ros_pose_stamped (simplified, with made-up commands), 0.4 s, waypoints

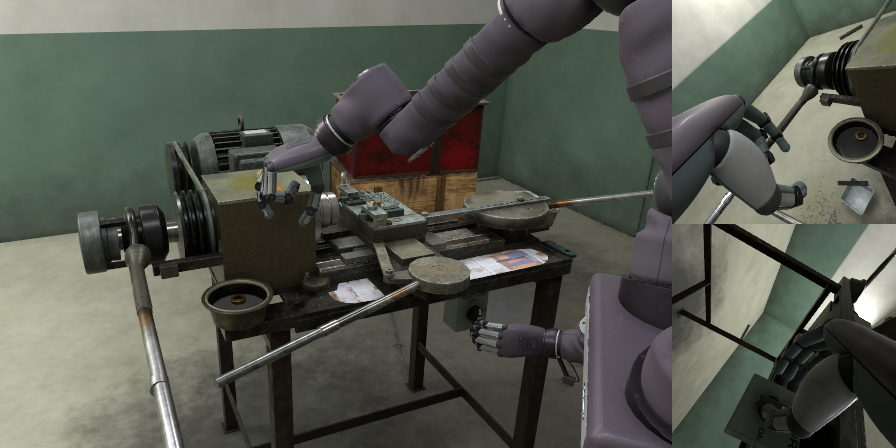R 365 -423 681, 69 -69 -21, 71 71 0, 40, tips 15 15 139, 21 69 141, 4 69 140, -12 70 136, -27 73 121. L 660 22 1095, 18 0 -98, -95 -24 -17, 24, tips 15 -13 139, 15 -70 141, 7 -35 80, -9 -32 70, -22 -32 62. Camera 247 808 1439, 35 -86 -38, -92 -38 0
right_pose: {position: {x: 0.3653, y: -0.4230, z: 0.6814}, orientation: {x: 0.297, y: 0.717, z: -0.242, w: 0.582}}
right_gripper: {position: 0.0399}
right_thumb: {thumb_x: 0.0148, thumb_y: 0.0145, thumb_z: 0.1394}
right_index: {index_x: 0.0210, index_y: 0.0695, index_z: 0.1406}
right_middle: {middle_x: 0.0041, middle_y: 0.0694, middle_z: 0.1403}
right_ring: {ring_x: -0.0125, ring_y: 0.0704, ring_z: 0.1360}
right_little: {little_x: -0.0273, little_y: 0.0730, little_z: 0.1206}
left_pose: {position: {x: 0.6605, y: 0.0219, z: 1.0950}, orientation: {x: -0.786, y: 0.612, z: -0.071, w: 0.054}}
left_gripper: {position: 0.0242}
left_thumb: {thumb_x: 0.0149, thumb_y: -0.0134, thumb_z: 0.1394}
left_index: {index_x: 0.0149, index_y: -0.0702, index_z: 0.1409}
left_middle: {middle_x: 0.0070, middle_y: -0.0351, middle_z: 0.0802}
left_ring: {ring_x: -0.0089, ring_y: -0.0323, ring_z: 0.0704}
left_little: {little_x: -0.0222, little_y: -0.0316, little_z: 0.0624}

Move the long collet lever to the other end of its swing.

right_pose: {position: {x: 0.3650, y: -0.4236, z: 0.6811}, orientation: {x: 0.298, y: 0.717, z: -0.243, w: 0.581}}
right_gripper: {position: 0.0397}
right_thumb: {thumb_x: 0.0153, thumb_y: 0.0147, thumb_z: 0.1398}
right_index: {index_x: 0.0210, index_y: 0.0697, index_z: 0.1407}
right_middle: {middle_x: 0.0041, middle_y: 0.0688, middle_z: 0.1405}
right_little: {little_x: -0.0273, little_y: 0.0729, little_z: 0.1206}
left_pose: {position: {x: 0.6658, y: 0.1433, z: 1.0796}, orientation: {x: -0.841, y: 0.536, z: -0.073, w: 0.024}}
left_gripper: {position: 0.0241}
left_thumb: {thumb_x: 0.0149, thumb_y: -0.0135, thumb_z: 0.1394}
left_index: {index_x: 0.0145, index_y: -0.0708, index_z: 0.1408}
left_middle: {middle_x: 0.0065, middle_y: -0.0347, middle_z: 0.0804}
left_ring: {ring_x: -0.0087, ring_y: -0.0323, ring_z: 0.0707}
left_little: {little_x: -0.0222, little_y: -0.0319, little_z: 0.0632}
